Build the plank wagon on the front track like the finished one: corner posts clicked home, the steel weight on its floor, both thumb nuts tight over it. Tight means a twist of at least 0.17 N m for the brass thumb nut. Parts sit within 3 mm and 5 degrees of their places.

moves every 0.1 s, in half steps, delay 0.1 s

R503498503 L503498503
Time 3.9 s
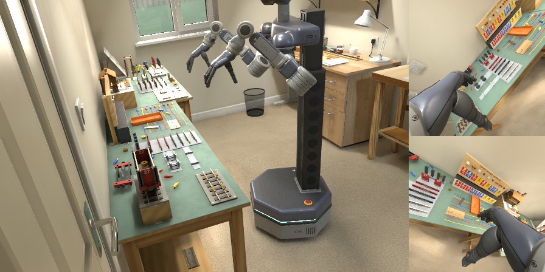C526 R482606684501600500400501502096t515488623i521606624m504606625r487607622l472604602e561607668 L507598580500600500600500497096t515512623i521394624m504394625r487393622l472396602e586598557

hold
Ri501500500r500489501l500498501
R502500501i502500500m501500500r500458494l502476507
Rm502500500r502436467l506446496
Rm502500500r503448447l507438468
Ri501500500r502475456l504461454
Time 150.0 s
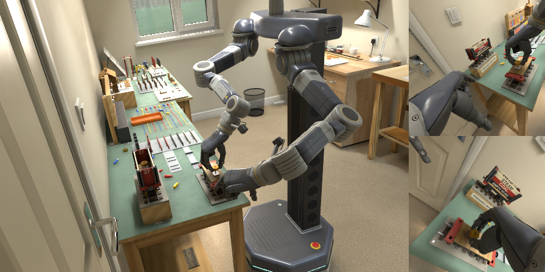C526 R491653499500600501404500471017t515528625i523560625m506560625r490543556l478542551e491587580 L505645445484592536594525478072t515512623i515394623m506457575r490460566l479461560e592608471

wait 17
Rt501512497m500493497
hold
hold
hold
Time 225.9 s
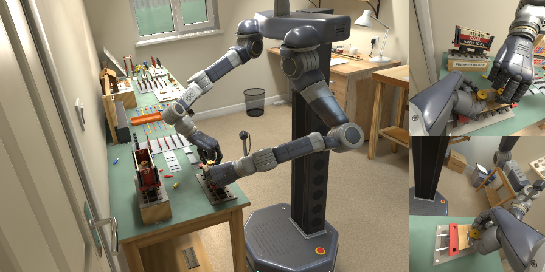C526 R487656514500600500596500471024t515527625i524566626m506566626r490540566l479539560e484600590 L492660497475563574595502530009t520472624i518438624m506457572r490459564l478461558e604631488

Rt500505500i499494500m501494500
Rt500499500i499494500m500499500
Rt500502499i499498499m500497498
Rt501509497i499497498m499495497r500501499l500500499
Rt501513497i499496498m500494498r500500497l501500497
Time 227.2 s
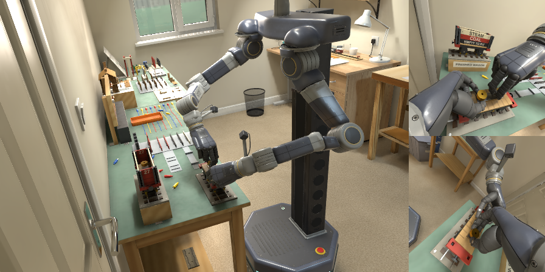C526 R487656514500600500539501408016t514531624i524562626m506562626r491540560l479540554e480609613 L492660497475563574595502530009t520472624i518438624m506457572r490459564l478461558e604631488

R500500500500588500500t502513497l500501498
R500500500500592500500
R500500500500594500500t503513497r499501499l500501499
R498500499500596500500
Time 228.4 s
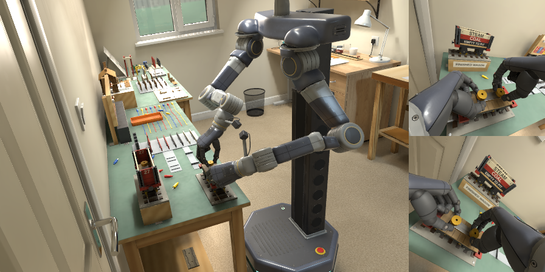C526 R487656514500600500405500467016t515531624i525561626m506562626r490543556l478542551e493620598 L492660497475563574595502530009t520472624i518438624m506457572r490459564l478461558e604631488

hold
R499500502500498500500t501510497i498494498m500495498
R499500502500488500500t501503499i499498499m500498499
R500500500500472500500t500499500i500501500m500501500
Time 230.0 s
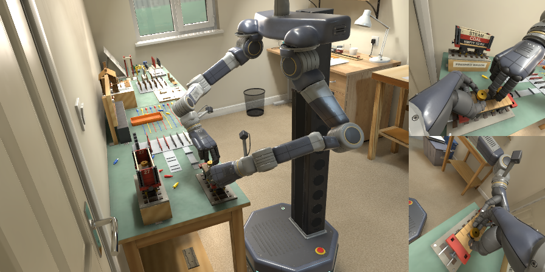C526 R487656514500600500567500426030t515524624i523570626m506569626r490541565l478540557e481608608 L492660497475563574595502530009t520472624i518438624m506457572r490459564l478461558e604631488

R501498498500400500500e523442390
R500498500498426499500l500499501
R498500501500454500500
R497502503500478500500
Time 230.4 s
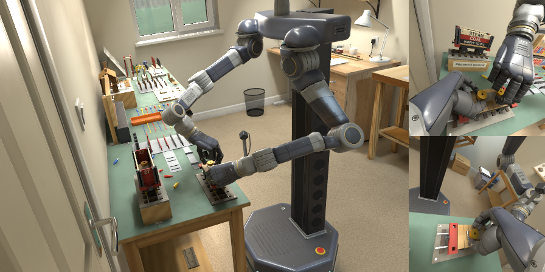C526 R487656514500600500598500480030t515524624i523570626m506569626r490541566l479539559e484598587 L492660497475563574595502530009t520472624i518438624m506457572r490459564l478461558e604631488

hold
hold
hold
Rt500505500i500494500m500494500
hold
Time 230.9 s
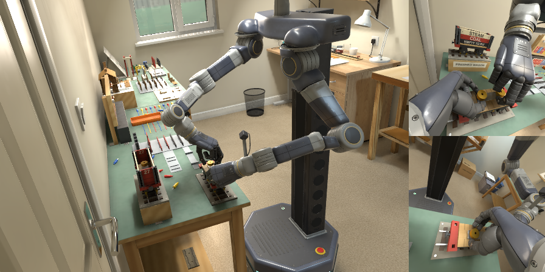C526 R487656514500600500599500486030t515524624i523570626m506569626r490541566l478539559e486597584 L492660497475563574595502530009t520472624i518438624m506457572r490459564l478461558e604631488

R500500500t500505500i500494500m500494500
Rt500505500i500494500m500494500
Rt500502500i500494500m500499500
Rt500501499i500498499m500498499
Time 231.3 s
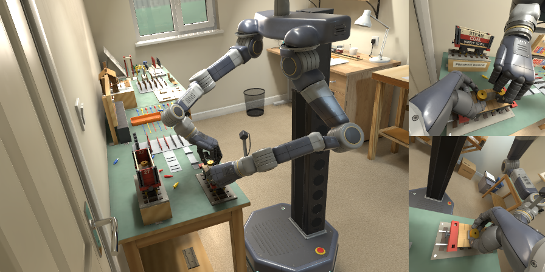C526 R487656514500600500599500486019t515529625i524562626m506563626r490541566l478539559e486597583 L492660497475563574595502530009t520472624i518438624m506457572r490459564l478461558e604631488

Rt500507498i500497498m500496498r500500499
Rt501512497i499495498m500493497r500500497l501500497
R499500502500508500500t500511497
R499502502500542500500r500500497
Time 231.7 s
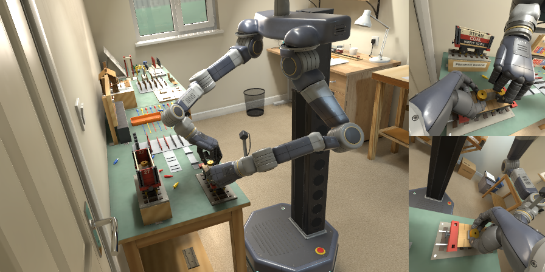C526 R487656514500600500599500485017t516530624i524562625m506562626r490541564l479539558e486597583 L492660497475563574595502530009t520472624i518438624m506457572r490459564l478461558e604631488

R498502501500574500500i499495498r500500497l501501497e467540590
R498500501500588500500t501511497i499494498
R499500502500592500500t502512497m500493497r500500497
R499500502500592500500t502514496i499493498m500492497r500500497l500500498
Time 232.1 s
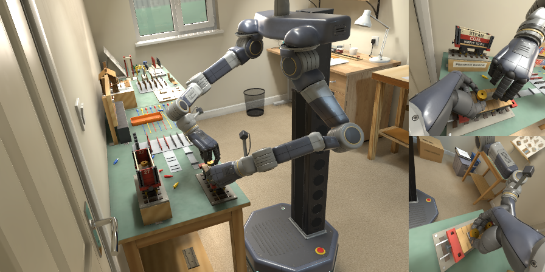C526 R487656514500600500577500436017t515530624i524561625m506563626r490541561l479540554e481604599 L492660497475563574595502530009t520472624i518438624m506457572r490459564l478461558e604631488

R499500502500590500500l500500498e495524572
R499500502500588500500r500501497
R501502502500586500500m499491496l500501499e517534534
R500500500500586500500
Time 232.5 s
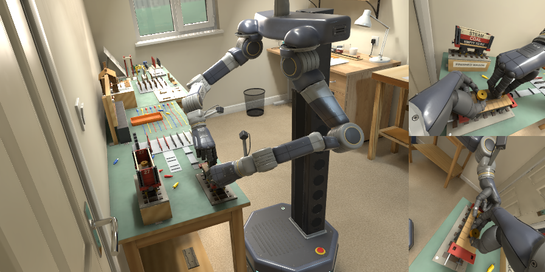C526 R487656514500600500520500402016t515531624i524561625m507563626r491541558l479540552e480610615 L492660497475563574595502530009t520472624i518438624m506457572r490459564l478461558e604631488

R500500500500588500500r499501499l500501499
R500500500500588500500
R500500500500590500500
R500500500501592502500t503513496r500501499l500501499
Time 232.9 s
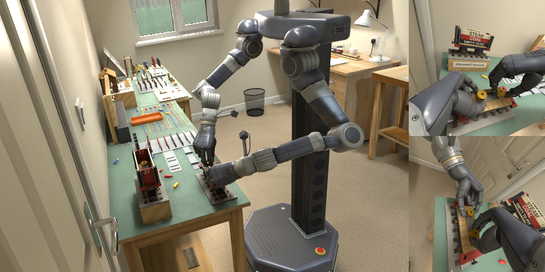C526 R487656514501600499456500410016t515530624i524561625m506563626r490542557l479541551e486618615 L492660497475563574595502530009t520472624i518438624m506457572r490459564l478461558e604631488

R500500500501592502500
R498500499502592501500e527500425
R500500500502586501500
R499498502502556501500
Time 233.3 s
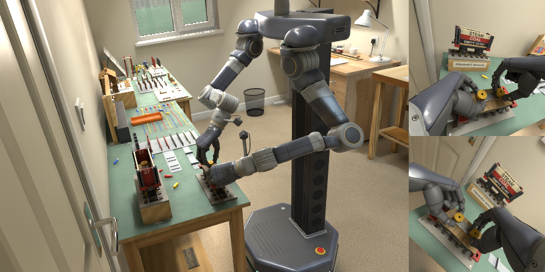C526 R487656514501600499409500458016t516530624i524561625m506562625r490543556l478542551e492622603 L492660497475563574595502530009t520472624i518438624m506457572r490459564l478461558e604631488

R499498502502522501500
hold
hold
R500500500502500501500
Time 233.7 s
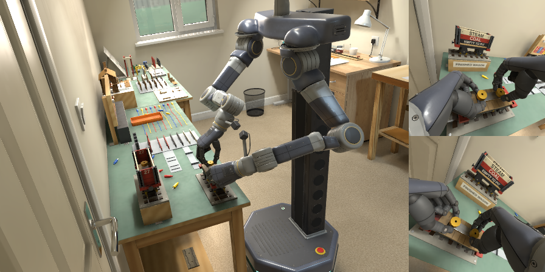C526 R487656514500600499403500474016t516530624i524561625m506562625r490543556l478542551e495621596 L492660497475563574595502530009t520472624i518438624m506457572r490459564l478461558e604631488

hold
R500498500500494500500t501508498i499496499m500496499
R499498502500484500500t500501500i500499500m500499500
R499500502500462500500t500499500i500501500m500501500
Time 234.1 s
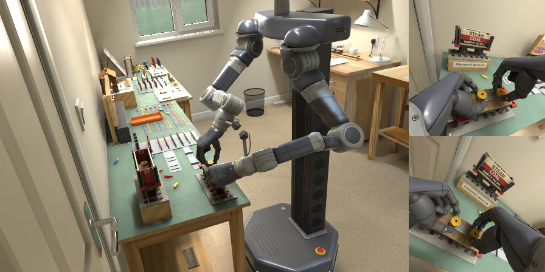C526 R487656514500600500404500471017t516530624i524561625m506562626r490543556l478542551e495621596 L492660497475563574595502530009t520472624i518438624m506457572r490459564l478461558e604631488

R499500502500434500500t500497500i500503500m500503500e475502557
R499500502500414500500t500497500i500504500m500504500
R499500502500406500500t499495500i500507500m500506500r500499502l500499501
R499502502500406500500t499497500r500500504l500498504e470482560
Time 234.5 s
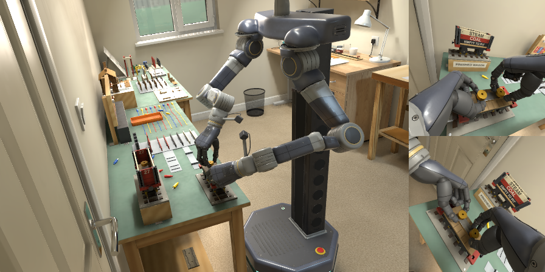C526 R487656514500600500432500427024t516526624i524565626m506566626r490543556l478542551e490621607 L492660497475563574595502530009t520472624i518438624m506457572r490459564l478461558e604631488

R499502502500406500500t499499500i500503500r500499503l501498506
R498500501501406498500r500498506l500500504
R498500499501408498500l500500502
R498500499499410498500r500500504l500500502
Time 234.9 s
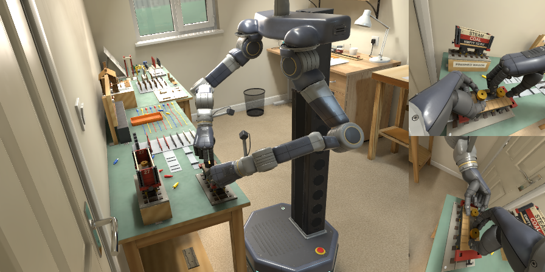C526 R487656514500600501496501400030t515524624i524569626m506570626r490541562l478540556e484616616 L492660497475563574595502530009t520472624i518438624m506457572r490459564l478461558e604631488

R498500499499412498500r500500502
R498500499498410499500r500500502
R500500500500408500500l500500502
R500500500500406500500
